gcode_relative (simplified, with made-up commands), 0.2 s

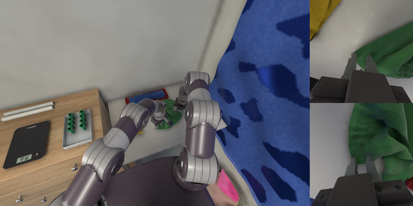R 463 -390 25, -1 1 -100, 67 74 0, 25. L 410 -201 25, 0 -1 -100, 29 -96 1, 25. Base. Head -20 52. Camera 13 -28 832, 58 -21 -79, -34 -94 0

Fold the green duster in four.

T1 G91 G1 X-0.5 Y-0.3 Z-6.8
T2 G91 G1 X0.1 Y0.6 Z-7.0
